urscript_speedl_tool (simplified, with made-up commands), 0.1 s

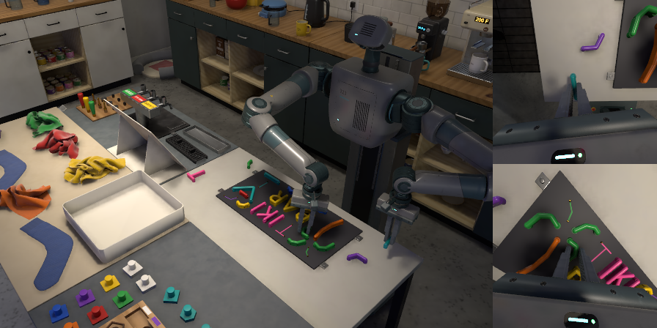R 200 1138 1206, -9 100 2, -98 -9 20, 21. L 490 1103 1112, -1 100 -1, -76 0 65, 10. Base. Camera 1171, -1 57 82, 100 1 0

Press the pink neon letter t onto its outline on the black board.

right: speedl(in_tool([-0.077, 0.147, -0.094, 0.01, -0.01, 0.17]), a=5)
right: rq_move(213)
left: speedl(in_tool([-0.004, 0.261, -0.003, 0.01, 0.00, 0.05]), a=5)
left: rq_move(255)
set_base([0.000, 0.000, 0.00])
